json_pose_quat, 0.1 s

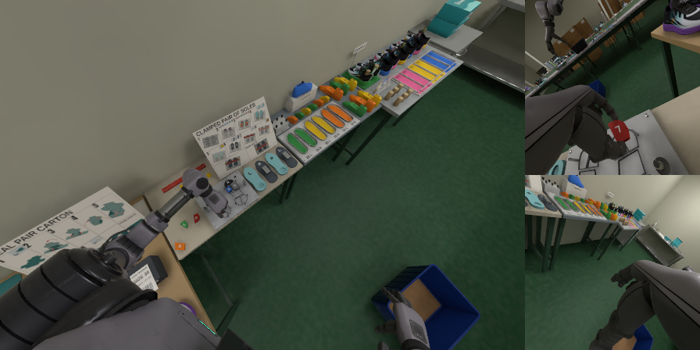R 296 -373 220, 0 0 -100, 100 0 0, 96, tips 15 -12 123, 26 105 124, 5 106 125, -16 106 122, -40 102 103. L 285 323 88, 0 0 -100, 18 98 0, 23, tips 15 -19 125, 23 -70 126, 5 -43 68, -12 -41 60, -27 -38 55. Base. Head 32 64. Camera 213 33 918, 37 23 -90, 53 -85 0
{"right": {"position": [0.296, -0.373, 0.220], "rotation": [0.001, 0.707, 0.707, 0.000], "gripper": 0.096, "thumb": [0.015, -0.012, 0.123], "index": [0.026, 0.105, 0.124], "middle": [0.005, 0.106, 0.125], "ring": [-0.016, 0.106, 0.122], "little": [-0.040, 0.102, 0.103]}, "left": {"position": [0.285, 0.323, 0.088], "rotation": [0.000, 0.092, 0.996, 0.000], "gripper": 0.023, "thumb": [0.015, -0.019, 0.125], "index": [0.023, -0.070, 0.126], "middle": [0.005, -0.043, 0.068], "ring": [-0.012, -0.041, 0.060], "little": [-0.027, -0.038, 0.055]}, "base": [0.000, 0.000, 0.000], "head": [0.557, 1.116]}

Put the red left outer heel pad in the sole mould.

{"right": {"position": [0.296, -0.373, 0.219], "rotation": [0.000, 0.707, 0.707, 0.000]}, "left": {"position": [0.293, 0.320, 0.077], "rotation": [0.001, 0.095, 0.995, 0.000], "gripper": 0.008, "thumb": [0.016, -0.024, 0.124], "index": [0.022, -0.066, 0.125], "ring": [-0.011, -0.041, 0.061]}}
